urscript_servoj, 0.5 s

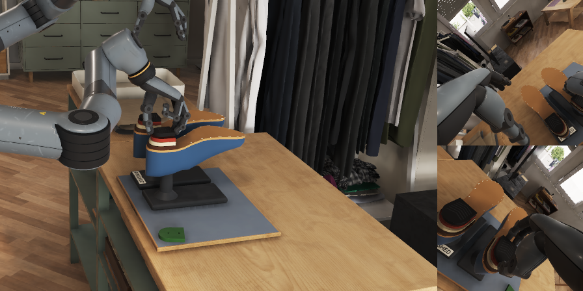R joints 77 41 -60 112 54 -93 70, 571 16 209, 0 -8 -100, 99 16 -2, 47, tips 17 15 124, 26 78 125, 6 77 125, -13 42 58. L joints 87 68 -44 108 79 -98 56, 579 171 402, 0 0 -100, -100 0 0, 96, tips 17 13 122, 29 -106 123, 6 -107 125, -18 -107 121. Torso joints 570. Camera 287 -1422 729, 26 90 -36, 96 -26 7
servoj([1.3493, 0.7227, -1.0513, 1.9531, 0.9351, -1.6249, 1.2173]) # right
rq_move(131) # right
set_thumb([0.017, 0.015, 0.124]) # right
set_index([0.026, 0.078, 0.125]) # right
set_middle([0.006, 0.077, 0.125]) # right
set_ring([-0.013, 0.042, 0.058]) # right
servoj([1.5135, 1.1939, -0.7650, 1.8864, 1.3818, -1.7101, 0.9799]) # left
rq_move(0) # left
set_thumb([0.017, 0.013, 0.122]) # left
set_index([0.029, -0.106, 0.123]) # left
set_middle([0.006, -0.107, 0.125]) # left
set_ring([-0.018, -0.107, 0.121]) # left
set_torso([0.570])

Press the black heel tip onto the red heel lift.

servoj([1.3435, 0.7226, -1.0551, 1.9528, 0.9288, -1.6189, 1.2184]) # right
rq_move(170) # right
set_thumb([0.018, 0.022, 0.124]) # right
set_index([0.026, 0.075, 0.124]) # right
set_middle([0.006, 0.075, 0.124]) # right
set_ring([-0.013, 0.041, 0.059]) # right
servoj([1.5137, 1.1930, -0.7656, 1.8855, 1.3814, -1.7101, 0.9799]) # left
